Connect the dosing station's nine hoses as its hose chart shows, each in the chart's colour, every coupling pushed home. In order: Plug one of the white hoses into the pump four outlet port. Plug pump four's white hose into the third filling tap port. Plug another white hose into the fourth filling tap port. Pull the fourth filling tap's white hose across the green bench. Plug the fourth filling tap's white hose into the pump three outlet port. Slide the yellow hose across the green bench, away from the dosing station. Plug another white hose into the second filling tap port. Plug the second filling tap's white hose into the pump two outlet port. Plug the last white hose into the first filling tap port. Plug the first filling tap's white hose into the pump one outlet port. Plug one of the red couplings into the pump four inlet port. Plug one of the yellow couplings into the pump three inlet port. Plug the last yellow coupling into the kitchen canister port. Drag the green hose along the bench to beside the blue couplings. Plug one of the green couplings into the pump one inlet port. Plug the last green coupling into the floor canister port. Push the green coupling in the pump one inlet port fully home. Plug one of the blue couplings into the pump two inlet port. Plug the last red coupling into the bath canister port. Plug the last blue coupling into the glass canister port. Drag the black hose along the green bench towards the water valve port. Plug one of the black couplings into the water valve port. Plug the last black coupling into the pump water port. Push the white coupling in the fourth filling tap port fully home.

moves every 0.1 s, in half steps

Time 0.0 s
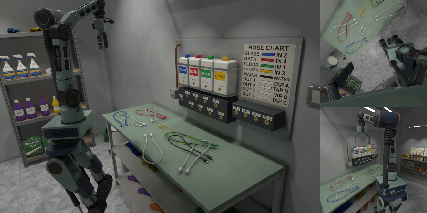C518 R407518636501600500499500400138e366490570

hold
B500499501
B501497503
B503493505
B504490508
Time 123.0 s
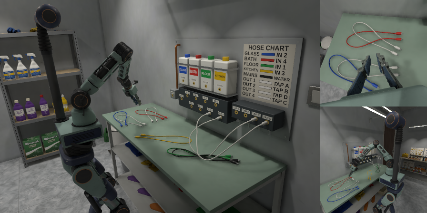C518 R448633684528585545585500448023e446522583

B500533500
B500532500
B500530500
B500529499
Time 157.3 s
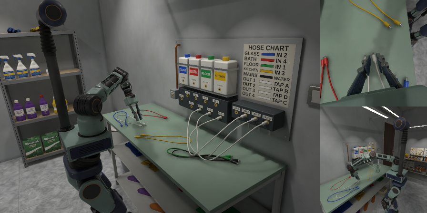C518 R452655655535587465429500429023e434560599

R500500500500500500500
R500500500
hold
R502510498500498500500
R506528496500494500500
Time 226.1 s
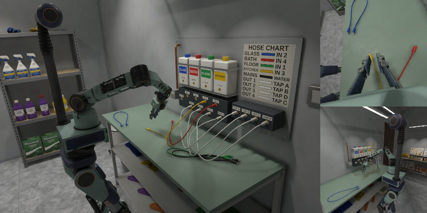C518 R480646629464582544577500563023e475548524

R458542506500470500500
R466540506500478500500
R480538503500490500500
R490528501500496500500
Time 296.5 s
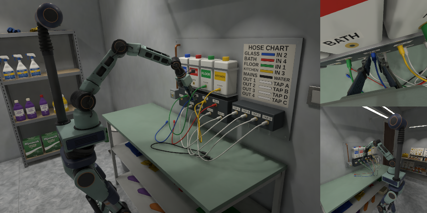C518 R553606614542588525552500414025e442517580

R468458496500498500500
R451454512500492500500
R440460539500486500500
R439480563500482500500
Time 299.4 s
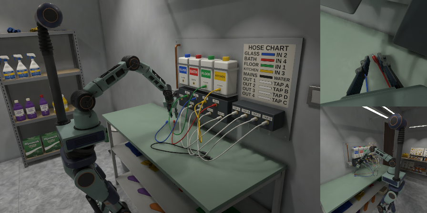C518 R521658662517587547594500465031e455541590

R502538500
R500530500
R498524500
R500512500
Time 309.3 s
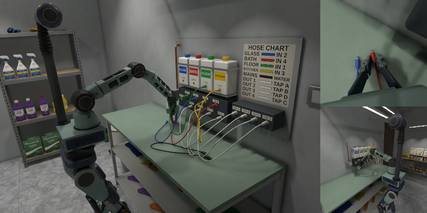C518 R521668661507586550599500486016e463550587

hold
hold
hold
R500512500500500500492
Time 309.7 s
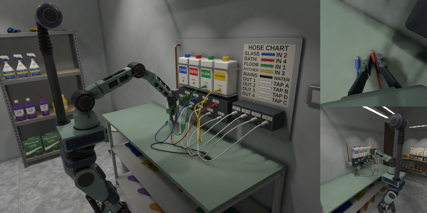C518 R521668661507586550599500486016e463550587

R500512500500500500492
R500512500498502500492
hold
R498498500498502502500
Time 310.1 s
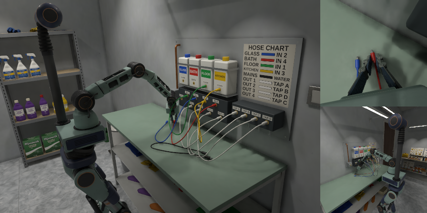C518 R521668661508586550599499486015e463550587

R494476500498506502500
R482454501500514500500
R466450498498524500500
R447458491498528500500
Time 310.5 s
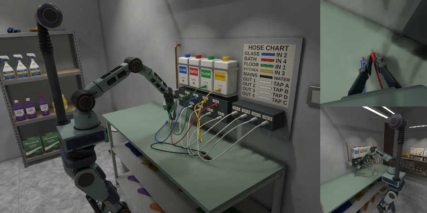C518 R519661661511586549597500478015e457541587

R427462482498528502500
R412466468498522502500
R408474459498514502500
R412476452498506502500
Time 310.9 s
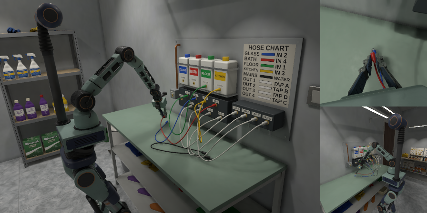C518 R500653655521587545591500459015e448524582

R415474446
R421468440
R431462433
R442454429500496502500
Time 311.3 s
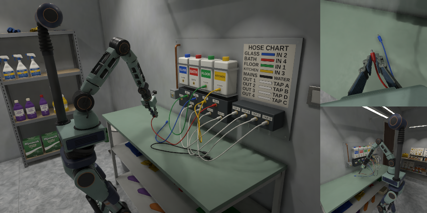C518 R482645642521587545591500458015e445512566

R458442430
R477430433
R493422438498502500500
R505416444498508500500
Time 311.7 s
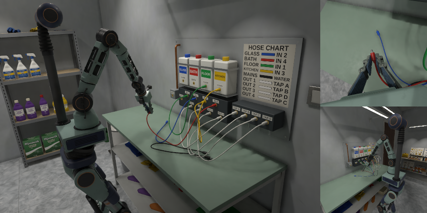C518 R476630627521587545591499459015e429499554

R511412447498512502500
R517410449498514502500
R519412449500514500500
R525412449500516500500
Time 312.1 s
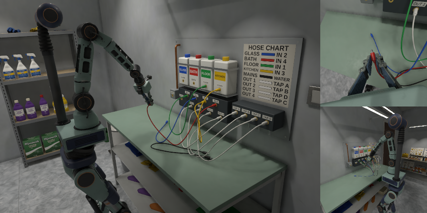C518 R479611616525587543586500450015e408492548

R532410450498518502500
R540412454498520502500
R548416458498520500500
R558418463500520500500
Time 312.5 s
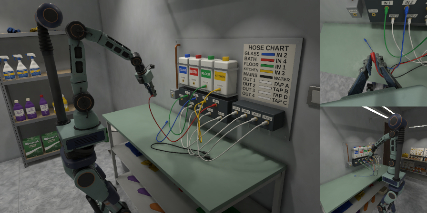C518 R487592606530587539578500438015e397490542

R567422471500522500500
R575430478498522500500
R581436486498522500500
R590446495500522498500
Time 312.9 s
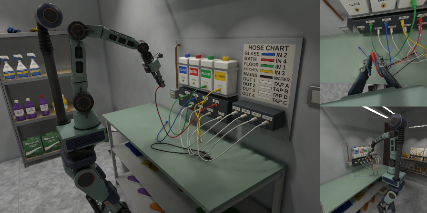C518 R503576600536588532567500426015e401490543

R594462505500522498500
R597478519500520498500
R600492531502516498500
R594502537502512498500
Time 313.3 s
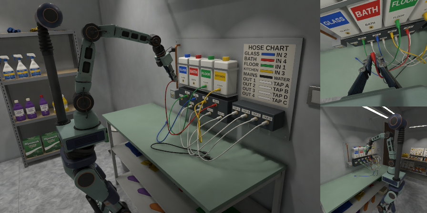C518 R524570604540588527555500417015e417494550

R586510542502510498500
R574520540
R556534533500502498500
R537540520
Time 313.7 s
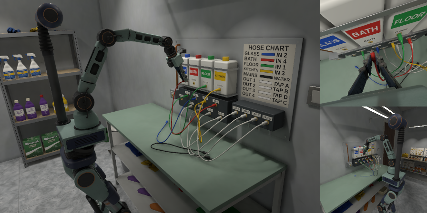C518 R539574611541588525551500414015e432502558

R523538513
R512528507
hold
R500502502
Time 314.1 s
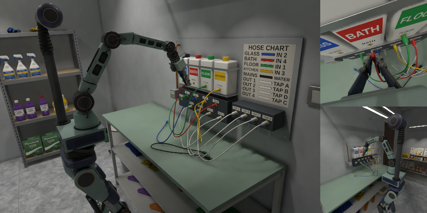C518 R544581614542587525551500414015e436504560

hold
hold
hold
hold
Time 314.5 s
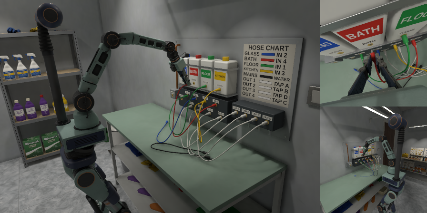C518 R544581614542587525551500414015e436504560

hold
hold
R510498505502500496500
R519496513504500492500
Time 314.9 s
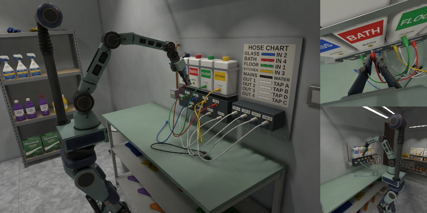C518 R545580614544586526551499414015e436504560

R521498515e507506514
R517500511
R514502509
R514500507
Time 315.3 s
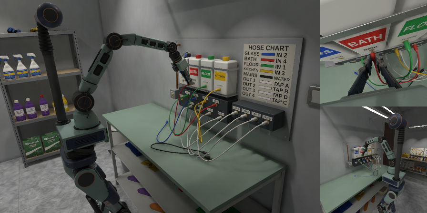C518 R548581617544586526551499414015e438506563

hold
hold
hold
hold
R512496509498500502500
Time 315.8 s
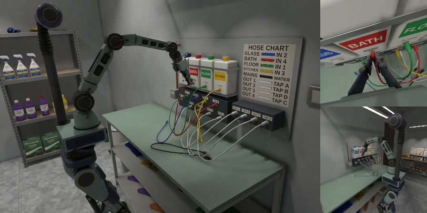C518 R549581617545586526551499414015e439507563

R521496513496500506500
R523496515498500504500
R523500515
R523500515506500492500
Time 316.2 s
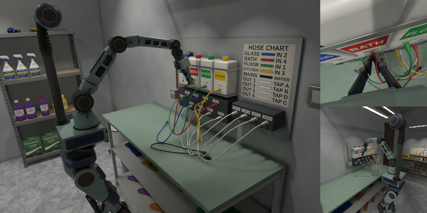C518 R550580617539589523551499414015e444511566

R523502515507500488500
R517500511507500490500
R519498511505500490500
R519498511502500494500
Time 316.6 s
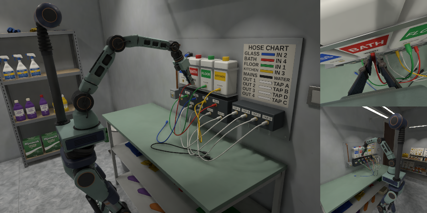C518 R551581618543587525551500414015e442509565

R517496511500500498500
R508496506500500500500
R498496498500500500500
R494496496
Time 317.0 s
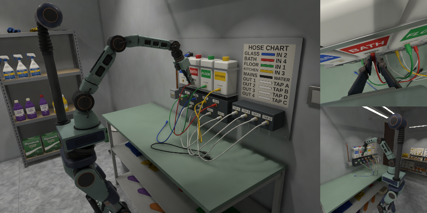C518 R551581618542588524552499414015e442509565

hold
hold
R496496498500500502510
R496496498500500502508
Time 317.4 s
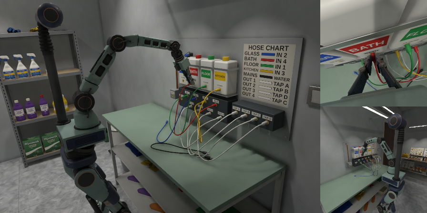C518 R551581618542588524552499414015e442509565

hold
hold
R496500498
R476484495
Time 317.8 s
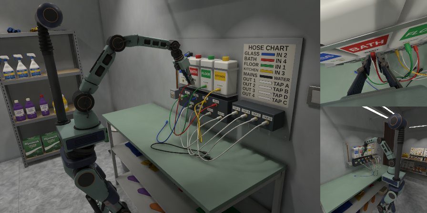C518 R550580618541588524552499414023e441509564

R456474498502500500500
R437498515
R430534536500500502500
R436562549
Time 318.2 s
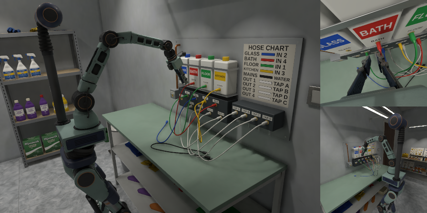C518 R537580621541588525552500414023e432503563

R446570551
R452574548500496500500
R458570546500490500500
R462572546500480500500
